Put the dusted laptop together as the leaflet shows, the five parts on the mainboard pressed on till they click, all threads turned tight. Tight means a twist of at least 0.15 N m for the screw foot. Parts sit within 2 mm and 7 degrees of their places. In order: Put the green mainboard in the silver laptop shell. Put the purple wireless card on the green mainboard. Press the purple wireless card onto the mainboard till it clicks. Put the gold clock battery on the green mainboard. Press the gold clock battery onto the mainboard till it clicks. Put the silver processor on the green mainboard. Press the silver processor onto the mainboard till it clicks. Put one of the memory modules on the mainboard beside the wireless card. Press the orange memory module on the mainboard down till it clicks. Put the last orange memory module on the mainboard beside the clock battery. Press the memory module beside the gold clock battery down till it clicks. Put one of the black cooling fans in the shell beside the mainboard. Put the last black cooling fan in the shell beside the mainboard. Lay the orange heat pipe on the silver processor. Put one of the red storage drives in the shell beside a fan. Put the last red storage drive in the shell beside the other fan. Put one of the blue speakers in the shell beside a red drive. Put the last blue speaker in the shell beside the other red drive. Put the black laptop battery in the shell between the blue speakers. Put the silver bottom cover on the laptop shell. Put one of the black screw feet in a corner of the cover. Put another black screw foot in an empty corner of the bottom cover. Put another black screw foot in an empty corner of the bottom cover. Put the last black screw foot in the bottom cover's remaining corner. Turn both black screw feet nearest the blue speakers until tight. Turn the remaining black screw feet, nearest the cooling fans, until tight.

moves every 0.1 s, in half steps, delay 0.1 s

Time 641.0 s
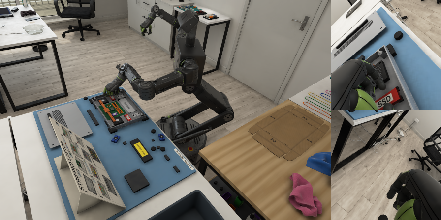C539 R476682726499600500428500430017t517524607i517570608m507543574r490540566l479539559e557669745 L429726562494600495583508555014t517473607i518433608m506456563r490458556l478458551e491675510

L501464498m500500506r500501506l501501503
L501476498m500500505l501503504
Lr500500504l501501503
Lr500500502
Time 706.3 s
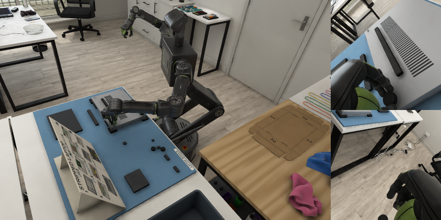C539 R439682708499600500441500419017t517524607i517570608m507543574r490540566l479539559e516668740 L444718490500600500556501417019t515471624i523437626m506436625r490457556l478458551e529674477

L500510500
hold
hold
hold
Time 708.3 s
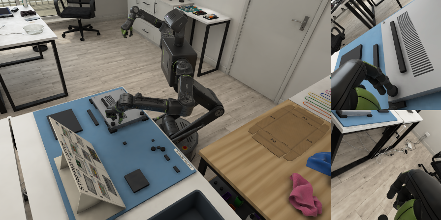C539 R439681708499600500441500419017t517524607i517570608m507543574r490540566l479539559e516668740 L453710485500600500578500438027t515474624i523432626m506432625r490459564l478460558e544670475

L552500469500444500500r500501501
L552500469500444500500l500501501
L552500469500444500500
L550498470500444500500
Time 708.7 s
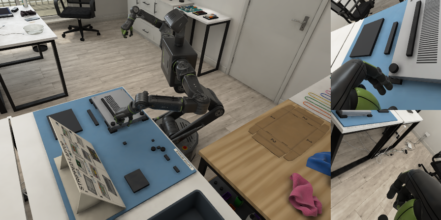C539 R439681708499600500441500419017t517524607i517570608m507543574r490540566l479539559e516668740 L464710478500600500597500476027t515474624i523432626m506432625r490460566l479461559e562666477

L550498468500444500500
L550498468502444500500e556492520
L552500469502442500500
L552500469500442500500
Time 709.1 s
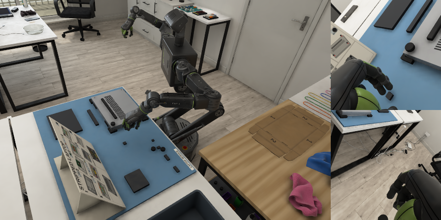C539 R439681708499600500441499419017t517524607i517570608m507543574r490540566l479539559e516668740 L477710470499600500597501523027t515474624i523432626m506432625r490460566l479461560e578663482

L552500467500444498500
L550498468500444500500
L550500470500442500500
L550500470502442500500
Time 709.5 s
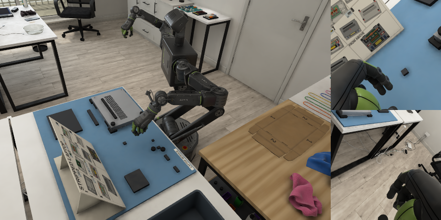C539 R439681708499600500441499419017t517524607i517570608m507543574r490540566l479539559e516668740 L487710464499600500582501557027t515474624i523432626m506432625r490460566l479461560e584660486

L550500468502444500500
L550502468500444500500e510502508
L545520473500450498500e507502504
L534550478500460500500
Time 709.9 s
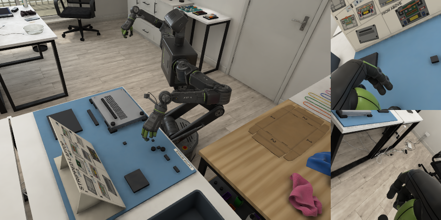C539 R439681708499600500441499419017t517524607i517570608m507543574r490540566l479539559e516668740 L499710457499600500551500586027t515474624i523432626m506432625r490460566l479461560e588659488

L521564485500474500500
L509558494
L501538498500498498500
hold
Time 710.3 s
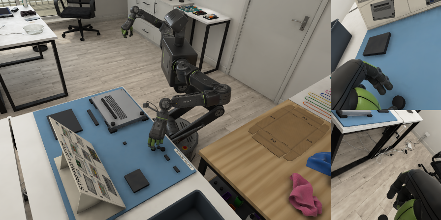C539 R439681708499600500441500419017t517524607i517570608m507543574r490540566l479539559e516668740 L504723454499600500533500595027t515474624i523432626m506432625r490460566l479461560e587659488

L498502500
hold
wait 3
L496498499
hold
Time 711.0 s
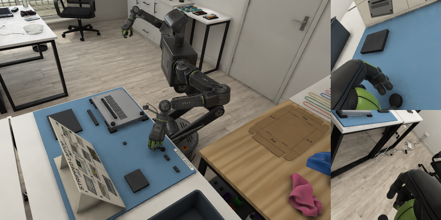C539 R439681708499600500441499419017t517524607i517570608m507543574r490540566l479539559e516668740 L504724454500600500532500595027t515474624i523432626m506432625r490460566l479461560e587659488

hold
hold
L498512499t500501500i500499500m500499500
L500522498502500500500
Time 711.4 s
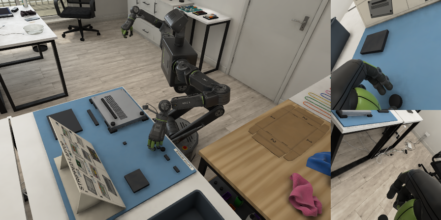C539 R439681708499600500441499419017t517524607i517570608m507543574r490540566l479539559e516668740 L504724454500600500532500595027t515474624i523432626m506432625r490460566l479461560e587659488

L500526498
L498522500
L498512500
hold
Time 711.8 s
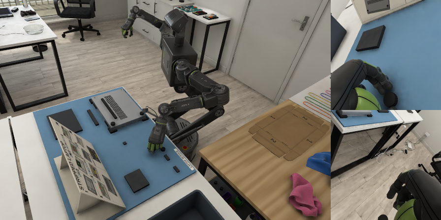C539 R439681708499600500441499419017t517524607i517570608m507543574r490540566l479539559e516668740 L504728454500600501532499595029t515475624i523431625m506431625r490460566l479461560e586659487

hold
Lt500495500i500505500m500505500
hold
Lt500494500i500506500m500505500
Lt500495500i500507500m500505500
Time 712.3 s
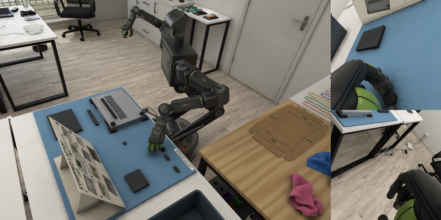C539 R439681708499600500441499419017t517524607i517570608m507543574r490540566l479539559e516668740 L504728454500600500532500595023t515472625i524433626m506435626r490460566l479461560e586659487

Lt500501500i500507500m501500500
Li500509499
L499504502t500496499i500505498m500502499
Lt501489498i499505498m500505499r500500499l500499499
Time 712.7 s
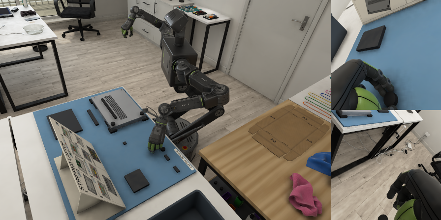C539 R439681708499600500441499419017t517524607i517570608m507543574r490540566l479539559e516668740 L504728454500600500532500595022t515473625i524437626m507436626r490460566l479461560e586659487

Lt502484496i499506498m499507498r500500497l501500497
Lt502483495i498508497m500507497
L498498500r500500497l501499497
L498490500t502485496m500507497r500500497l501499497
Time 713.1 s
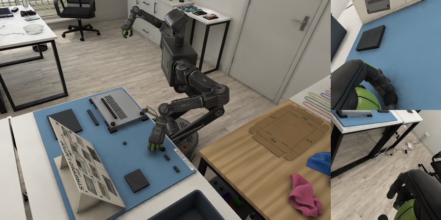C539 R439681708499600500441499419017t517524607i517570608m507543574r490540566l479539559e516668740 L504728454500600501532500595018t515470624i524437626m506437625r490460564l479461557e586659487

L498474499i499509498r500500497
L498456499
L498442500r500500497l500500498
L497434503e512506506
